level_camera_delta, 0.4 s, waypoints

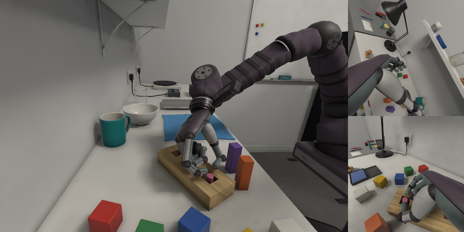R 91 249 313, 34 82 -46, -80 0 -60, 10, tips 15 22 121, 16 60 121, 7 35 79, -9 33 69, -22 32 62. L 276 -87 227, -85 21 48, 38 -39 84, 114, tips 15 24 137, 21 -109 141, 4 -109 141, -13 -110 136, -28 -111 118. Camera 298, 1 35 94, 100 -3 0

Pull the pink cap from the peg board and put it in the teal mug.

R501515496500500500504t501498500i499504501m500500501r500499501l500499501 L500500500500500500500
